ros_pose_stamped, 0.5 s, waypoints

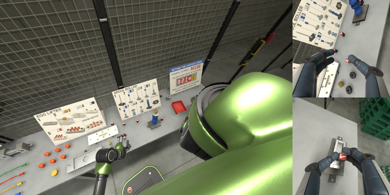R 308 -835 82, -24 -71 -66, -92 -5 38, 11, tips 0 -14 145, 12 10 145, -12 17 147. L 391 -63 151, 60 -55 -58, -73 -8 -68, 34, tips 0 26 145, 12 -25 146, -12 -25 146. Base. Head -34 52. Camera 95 -45 965, 51 -34 -79, -56 -83 0
right_pose: {position: {x: 0.3083, y: -0.8349, z: 0.0824}, orientation: {x: 0.709, y: -0.572, z: 0.143, w: 0.387}}
right_gripper: {position: 0.0107}
right_thumb: {thumb_x: 0.0000, thumb_y: -0.0144, thumb_z: 0.1449}
right_index: {index_x: 0.0115, index_y: 0.0103, index_z: 0.1452}
right_middle: {middle_x: -0.0115, middle_y: 0.0166, middle_z: 0.1470}
left_pose: {position: {x: 0.3907, y: -0.0633, z: 0.1506}, orientation: {x: -0.577, y: 0.675, z: -0.457, w: 0.055}}
left_gripper: {position: 0.0338}
left_thumb: {thumb_x: 0.0000, thumb_y: 0.0260, thumb_z: 0.1454}
left_index: {index_x: 0.0115, index_y: -0.0249, index_z: 0.1465}
left_middle: {middle_x: -0.0115, middle_y: -0.0249, middle_z: 0.1465}
base: {forward: 0.0000, left: 0.0000, turn_left: 0.000}
head: {pan: -0.592, tilt: 0.903}

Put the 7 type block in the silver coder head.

right_pose: {position: {x: 0.3080, y: -0.8343, z: 0.0768}, orientation: {x: 0.709, y: -0.572, z: 0.143, w: 0.387}}
right_gripper: {position: 0.0000}
right_thumb: {thumb_x: 0.0000, thumb_y: -0.0105, thumb_z: 0.1439}
right_index: {index_x: 0.0115, index_y: 0.0100, index_z: 0.1451}
right_middle: {middle_x: -0.0115, middle_y: 0.0097, middle_z: 0.1450}
left_pose: {position: {x: 0.3907, y: -0.0633, z: 0.1506}, orientation: {x: -0.577, y: 0.674, z: -0.457, w: 0.056}}
left_gripper: {position: 0.0342}
left_thumb: {thumb_x: 0.0000, thumb_y: 0.0263, thumb_z: 0.1455}
left_index: {index_x: 0.0115, index_y: -0.0252, index_z: 0.1466}
left_middle: {middle_x: -0.0115, middle_y: -0.0252, middle_z: 0.1466}
base: {forward: 0.0000, left: -0.0001, turn_left: 0.000}
